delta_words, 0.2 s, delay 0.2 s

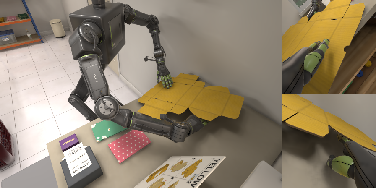R 263 657 457, 26 94 22, 69 -34 64, 62, tips 19 73 107, 27 146 94, 5 153 102, -18 148 94, -39 125 83. L 149 676 848, 5 97 -25, -23 25 94, 30, tips 55 -104 74, 27 -144 97, 4 -154 102, -18 -145 98, -39 -121 88. Base. Camera 1460, 0 67 74, 100 0 0

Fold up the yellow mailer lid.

R up 1 away 1 open 1i500502497r500500500l500500500 L right 2 down 36 near 13 tipaway 0 close 1i500501500m501502500r500498498l500498497 B500500500
